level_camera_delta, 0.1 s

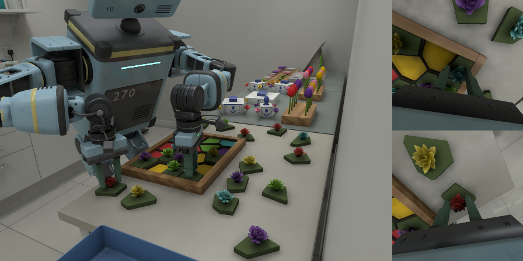R -257 398 693, 0 100 0, -78 0 -63, 35. L -28 386 722, 0 100 0, -28 1 -96, 37. Base. Camera 432, -1 35 94, 100 4 0

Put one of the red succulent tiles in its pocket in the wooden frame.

R500500500500500500498 L500501500500500501515
